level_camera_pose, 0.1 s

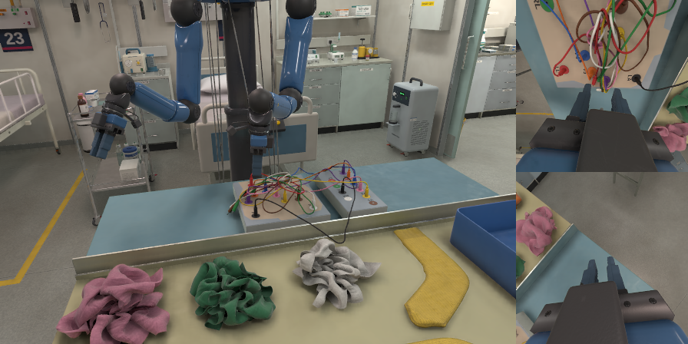R -496 376 971, -30 80 -52, -86 0 50, 21. L -20 469 1030, -9 100 0, 2 0 -100, 40. Base. Camera 630, -1 42 91, 100 3 0
R376594493470580448414500550021 L495617507491600500502500400040 B500500500

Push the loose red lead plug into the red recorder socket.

L495619513492600500503501400040
